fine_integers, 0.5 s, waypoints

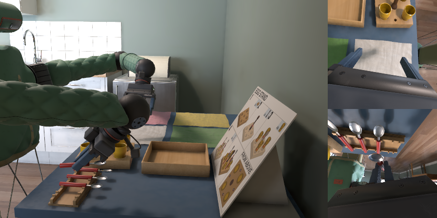R 594 -348 94, -70 -9 -71, 35 -91 -23, 11. L 592 181 119, -2 -57 -82, -100 4 0, 109. Base. Camera 976 -1058 419, -20 95 -22, 98 21 2
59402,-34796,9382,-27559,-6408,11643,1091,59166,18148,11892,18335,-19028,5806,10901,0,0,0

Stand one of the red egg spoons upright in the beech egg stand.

61252,-28991,13059,-22905,-13535,10121,691,59149,18200,11884,18336,-19030,5808,10901,-1,-2,0
